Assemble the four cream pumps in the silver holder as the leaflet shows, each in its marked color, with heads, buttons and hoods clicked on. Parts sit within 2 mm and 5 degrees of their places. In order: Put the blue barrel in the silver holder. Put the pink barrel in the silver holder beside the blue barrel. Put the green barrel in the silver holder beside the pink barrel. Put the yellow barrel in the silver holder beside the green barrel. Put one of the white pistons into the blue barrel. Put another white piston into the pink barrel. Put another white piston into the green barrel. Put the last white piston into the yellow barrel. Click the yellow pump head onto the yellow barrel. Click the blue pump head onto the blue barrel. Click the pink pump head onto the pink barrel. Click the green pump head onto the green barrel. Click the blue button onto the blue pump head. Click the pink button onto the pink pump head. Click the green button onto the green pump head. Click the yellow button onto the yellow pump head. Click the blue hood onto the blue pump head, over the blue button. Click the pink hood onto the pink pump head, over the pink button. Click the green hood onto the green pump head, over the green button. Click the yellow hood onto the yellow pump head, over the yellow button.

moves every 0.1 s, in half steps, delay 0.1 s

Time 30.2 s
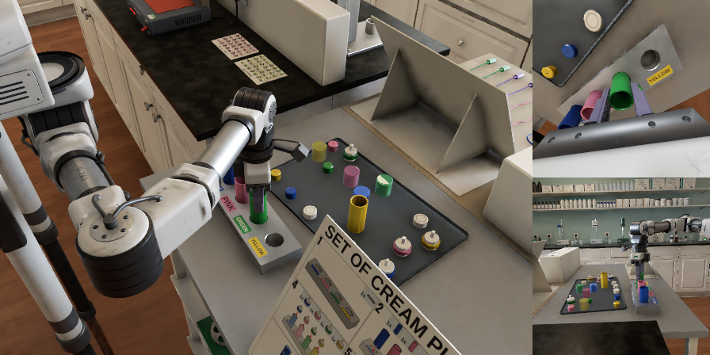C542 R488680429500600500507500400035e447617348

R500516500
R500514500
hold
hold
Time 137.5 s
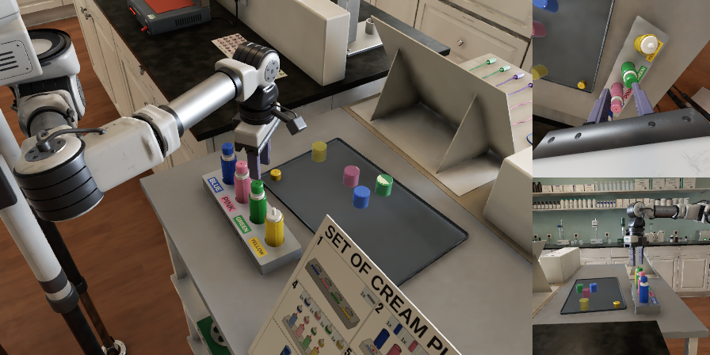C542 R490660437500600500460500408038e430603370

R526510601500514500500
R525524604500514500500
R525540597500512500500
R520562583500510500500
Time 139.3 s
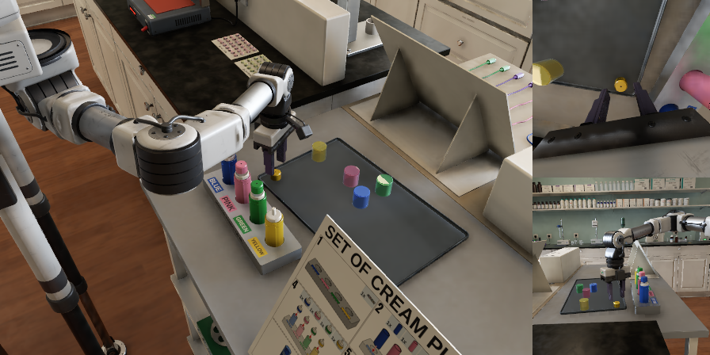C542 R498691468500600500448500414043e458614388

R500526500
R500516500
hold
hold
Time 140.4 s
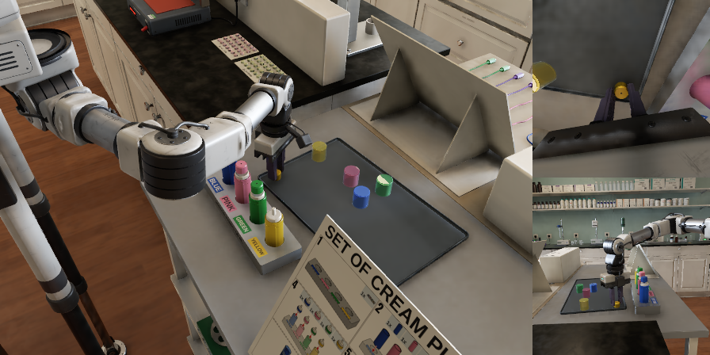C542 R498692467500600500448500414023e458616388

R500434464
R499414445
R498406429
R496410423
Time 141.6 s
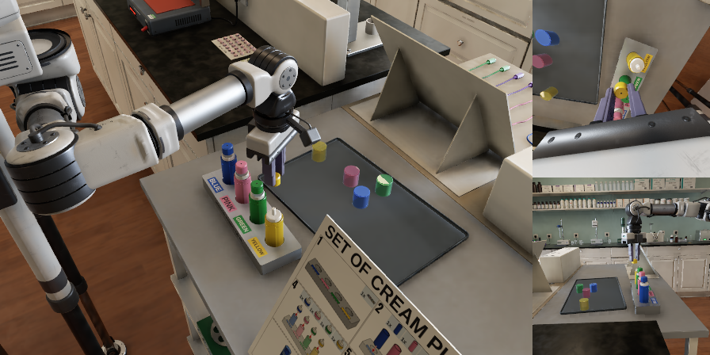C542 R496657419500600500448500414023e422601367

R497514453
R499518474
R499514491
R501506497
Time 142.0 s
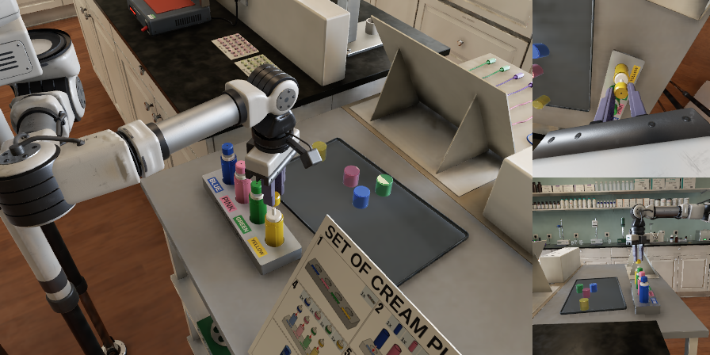C542 R496660413500600500448500414023e419603365

hold
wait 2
R501510502
R501520502
R501524502
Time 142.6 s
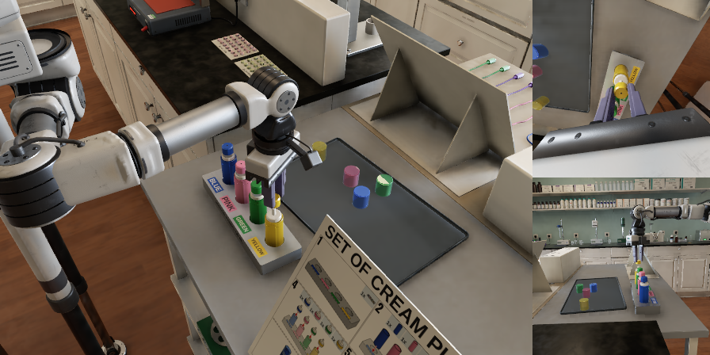C542 R496662413500600500448500414023e419604365

R501518502
R500516500
R500516500
R500514500
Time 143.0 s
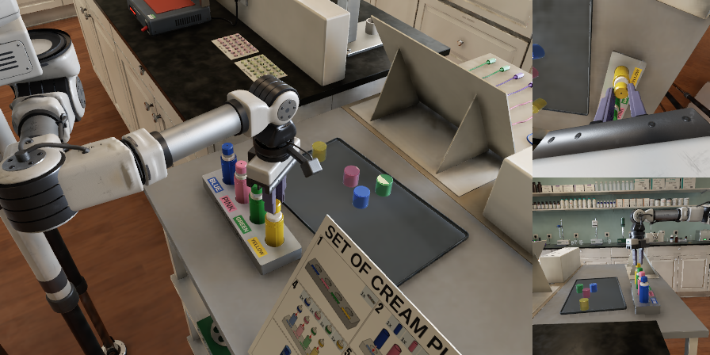C542 R496665413500600500448500414023e419606364

R500512500
R500516500
R500518500
hold
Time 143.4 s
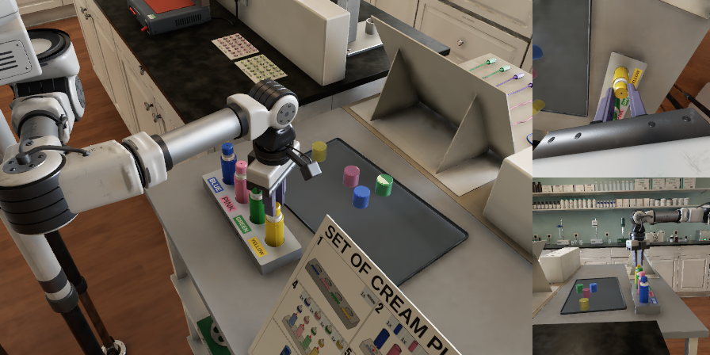C542 R496666413501600500448500414023e420606364

hold
R500510500
R500502500
hold
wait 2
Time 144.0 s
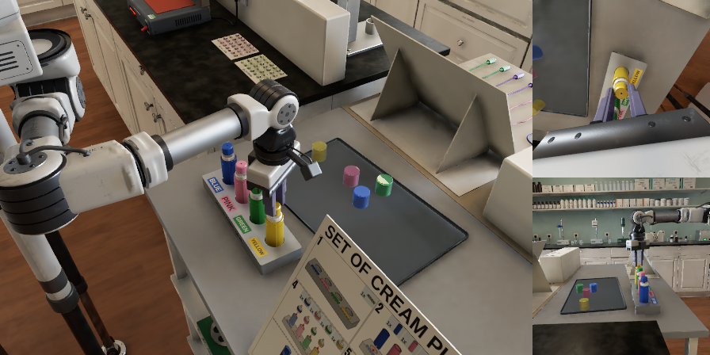C542 R496666413500600500448500414024e419606364

R500500500
hold
hold
hold
R500500500500500500514
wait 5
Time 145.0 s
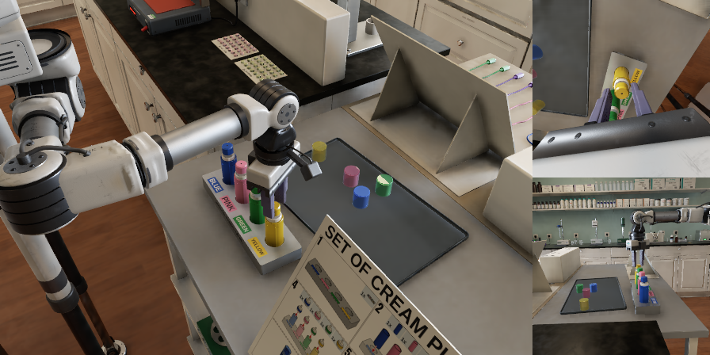C542 R496666413500600500448500414038e419606364

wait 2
R500486500
R501474502
R512468507
R523472513501500502517
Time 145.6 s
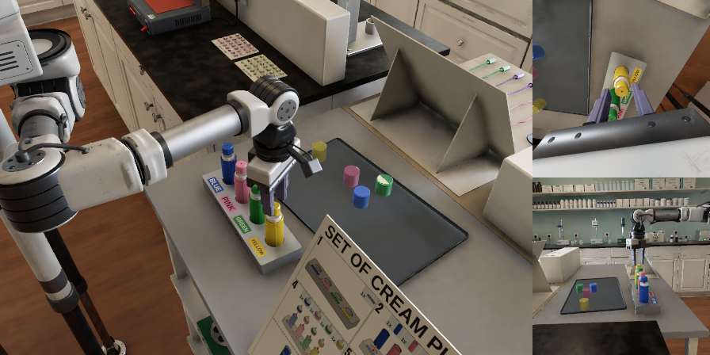C542 R496663413500600500448500414038e420604365

R542482527
R559494540500500500500
R575502550
R587502557
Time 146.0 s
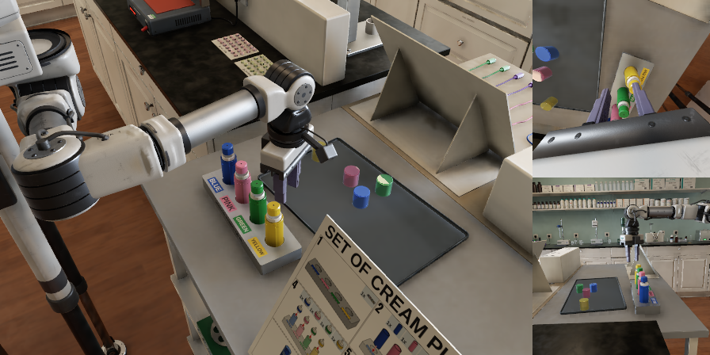C542 R508660420500600500448500414055e432603370

R594508559
R592516561
R587532557
R582546553
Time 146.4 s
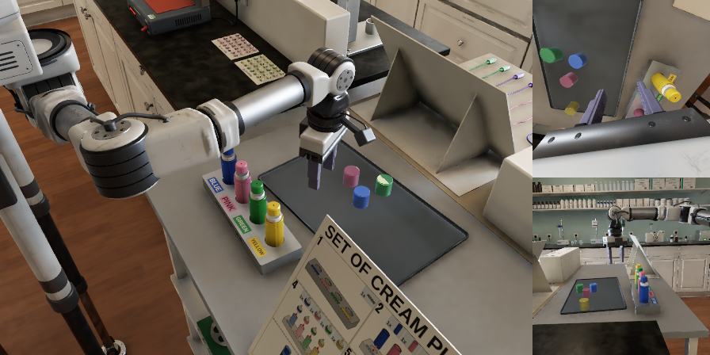C542 R526663432499600500448500414055e450606383

R577560549
R572570545
R561574540
R551572533
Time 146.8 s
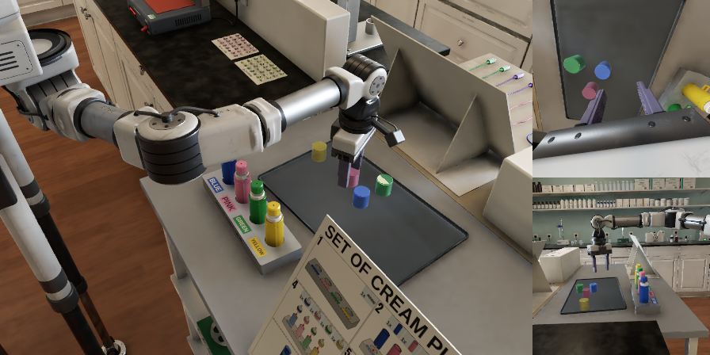C542 R540676442499600500448500414055e463613395

R534556521
R517536510
R507516503
hold
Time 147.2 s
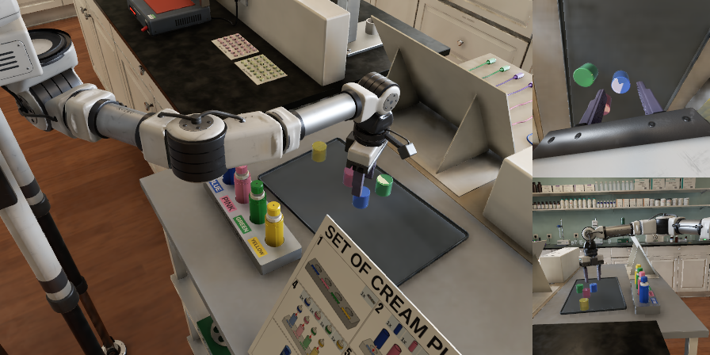C542 R545684445500600500448500414055e467618399

hold
hold
hold
R499518498
R501536497
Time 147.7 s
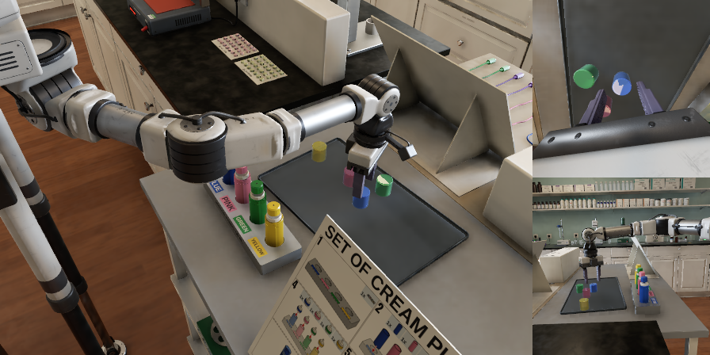C542 R545685444500600500448500414055e467618399

R499544498
R500536500500500500470
R500524500
R500516500
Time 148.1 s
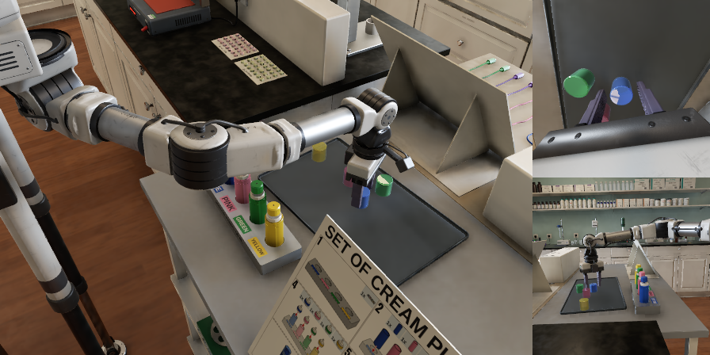C542 R545692444500600500448500414055e467622399

hold
hold
hold
R500500500500500500490
R500500500500500500490
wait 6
R489482502
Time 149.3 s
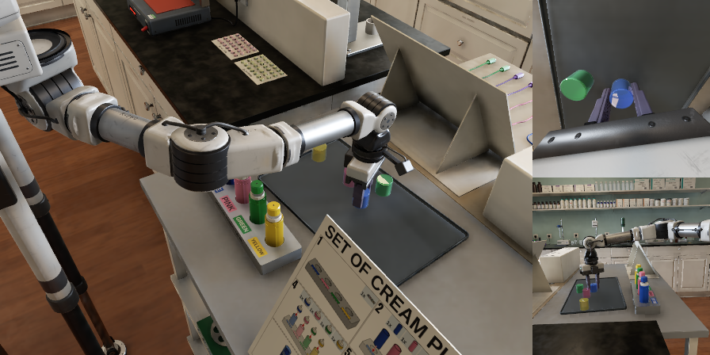C542 R545693444500600500448500414035e467623399

R475462505
R455432509
R437414511
R425408515
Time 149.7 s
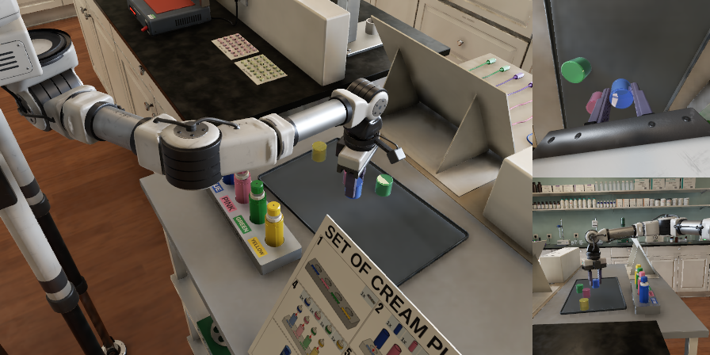C542 R537682446501600500448500414035e463616394

R419410516
R416412519
R411416519
R404428519
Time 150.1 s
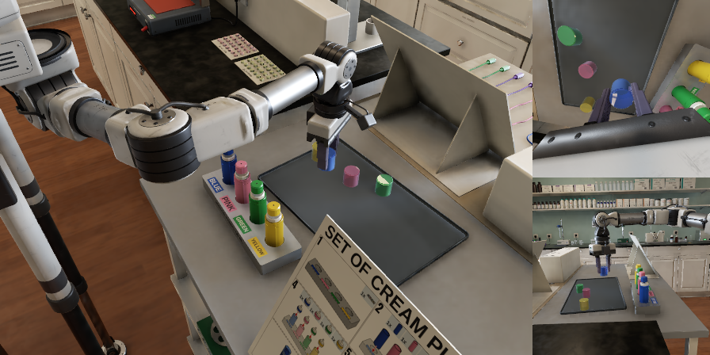C542 R518662450501600500448500414035e454605387

R395444521
R388468523
R382486525
R380498526
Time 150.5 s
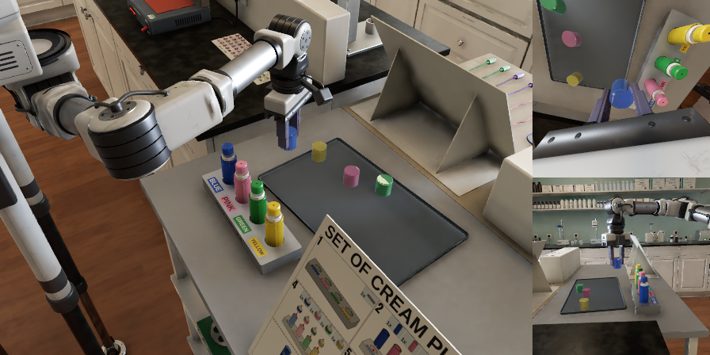C542 R498656454501600500448500414035e445599380

R382500525
R392500523
R407502520
R434508516
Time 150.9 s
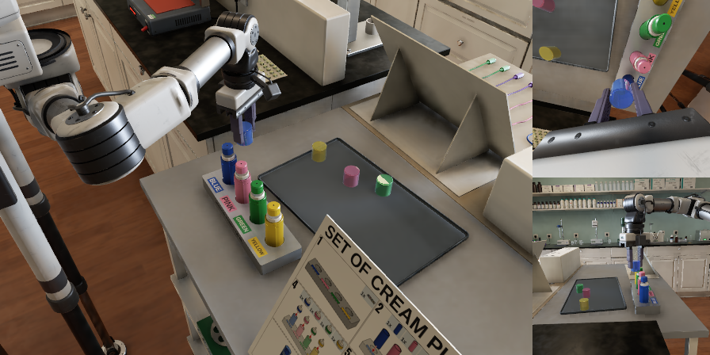C542 R477656458501600500448500414035e438596376

R459514511
R482512505
hold
hold
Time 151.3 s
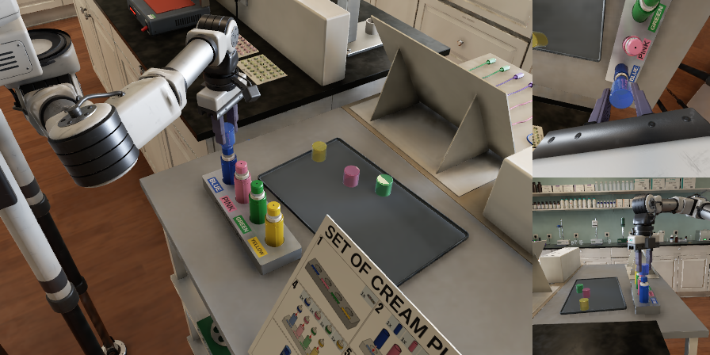C542 R471659460500600500448500414035e437597376

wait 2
R500514500
R500530500
R500536500
R500532500
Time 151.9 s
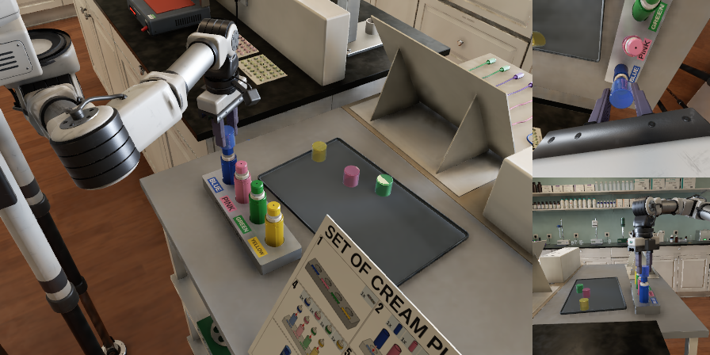C542 R471662460500600500448500414035e438599375

R500526500
R500522500
R500518500
R500514500
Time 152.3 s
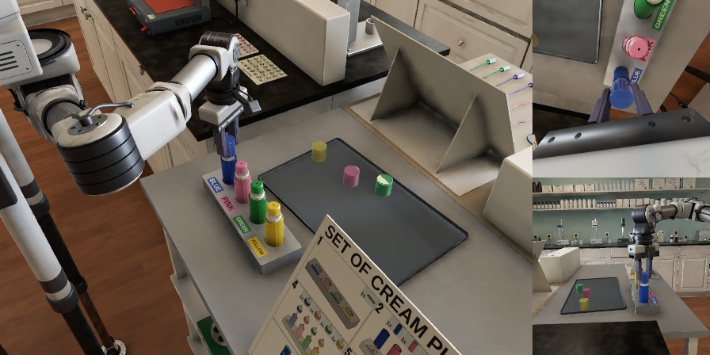C542 R471667460500600500448500414035e439601375

R500514500
R500514500
R500516500
R500520500
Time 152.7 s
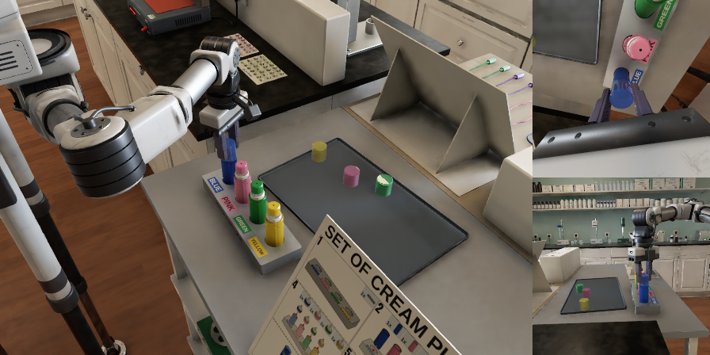C542 R471669460500600500448501414035e439601375

R500524500
R500524500
R500526500
R500524500
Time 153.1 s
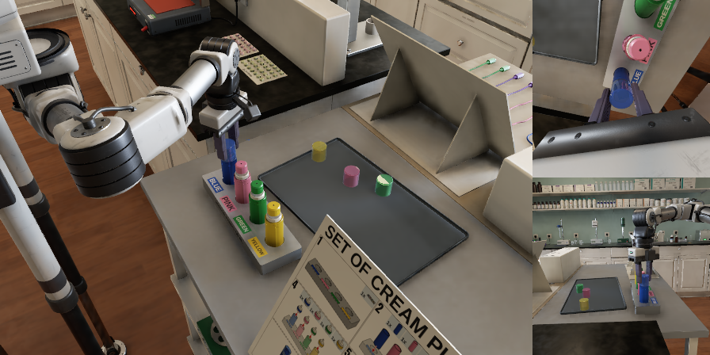C542 R471669460500600500448501414035e439601375

R500520500
R500514500
R500508500
R500502500
hold
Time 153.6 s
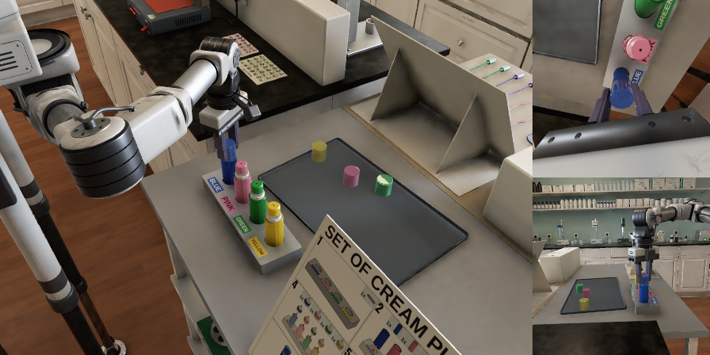C542 R471669460500600500448500414035e439601375

R500502500
hold
hold
R500502500500500500514
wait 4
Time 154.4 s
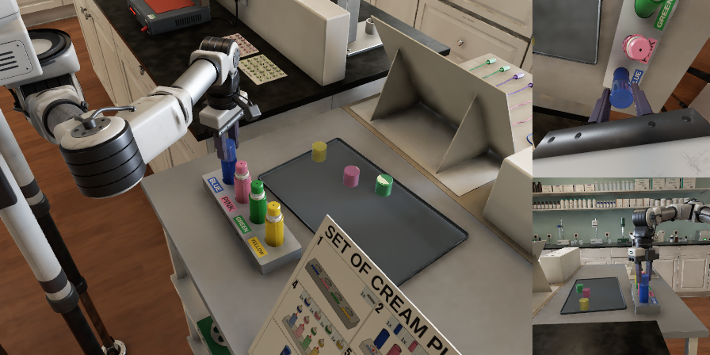C542 R471669460500600500448500414043e439601375

hold
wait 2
R500484500
R503466501
R507448500
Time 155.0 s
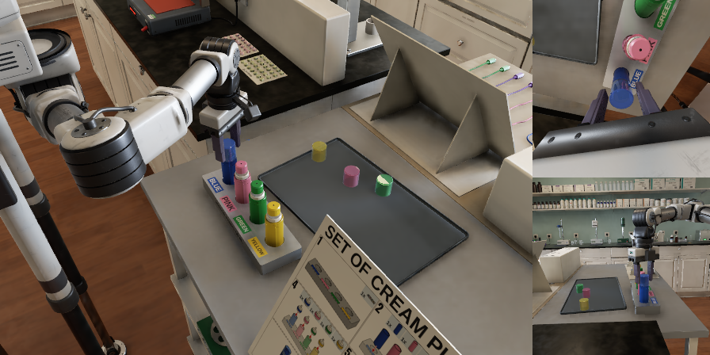C542 R471667460500600500448500414049e439600375

R514444500500500500505
R536460500
R560482503
R587498503
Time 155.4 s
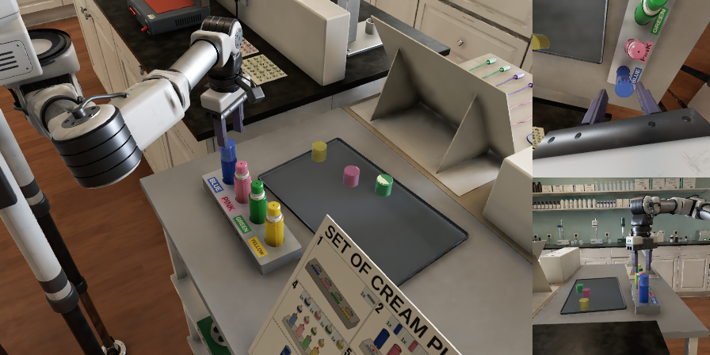C542 R478658460500600500448500414054e440597377

R604500504
R614500504
R617502505
R619508504
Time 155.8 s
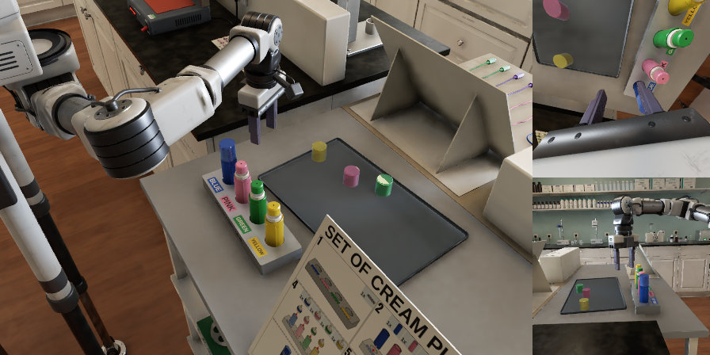C542 R497658461500600500448500414054e451599385

R616518503
R610534502
R604552504
R599566503
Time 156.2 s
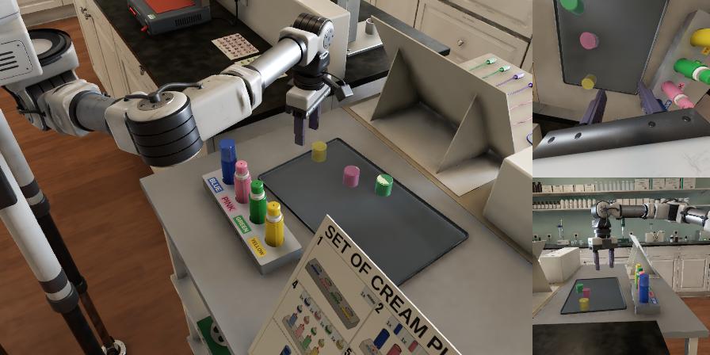C542 R520662461499600500448500414054e461605395

R592574503
R579578502
R566576504
R546560503
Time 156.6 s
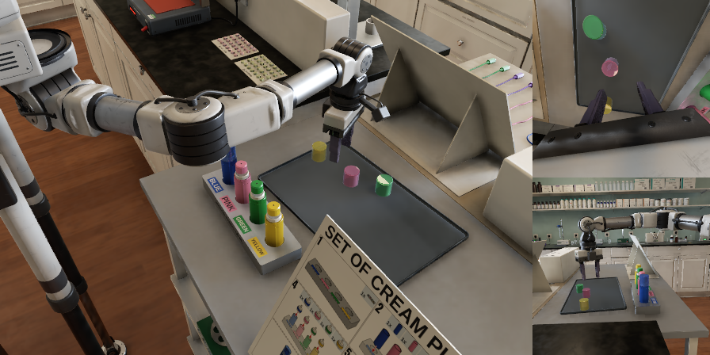C542 R537677462499600500448500414054e469614404

R524540500
R510518500
hold
R500502500
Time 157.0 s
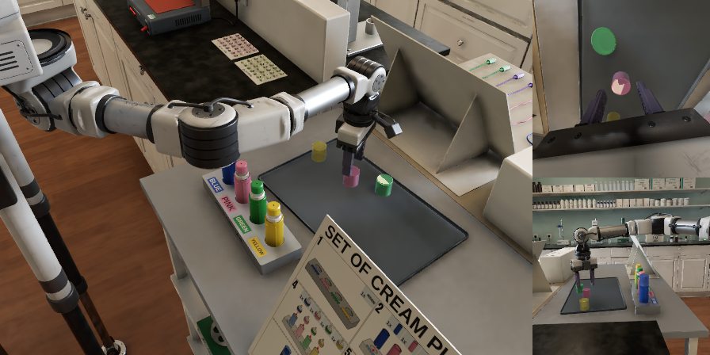C542 R542684462500600500448500414054e471617406

hold
hold
hold
R500516500
R500534500
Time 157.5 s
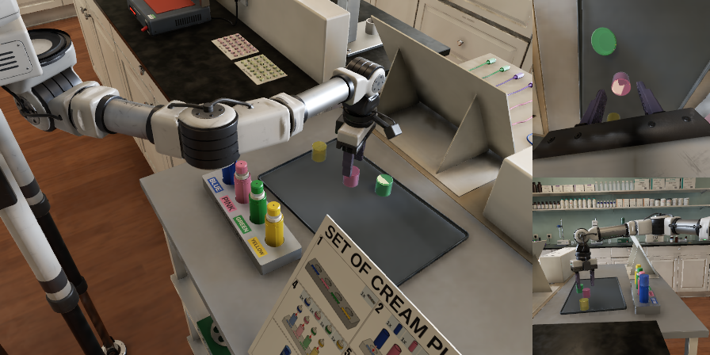C542 R542684462500600500448500414054e471618406

R498542501
R498536501500500500471
R498524501
R500516500
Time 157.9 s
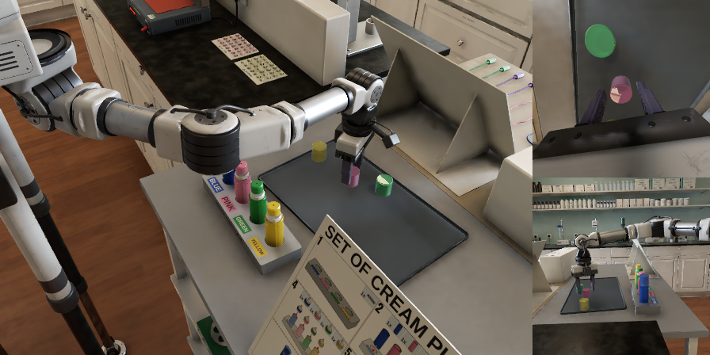C542 R541692462500600500448500414054e471621406

hold
R500504500
hold
R500500500500500500490
